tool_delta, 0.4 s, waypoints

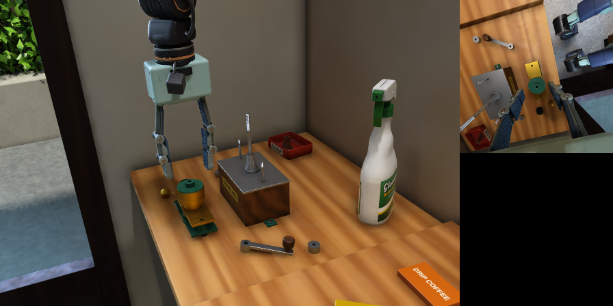R -101 344 704, 0 100 0, -93 -1 -36, 62. Base. Camera 466, -3 43 90, 100 7 0

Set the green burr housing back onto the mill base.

R500500597500500500500
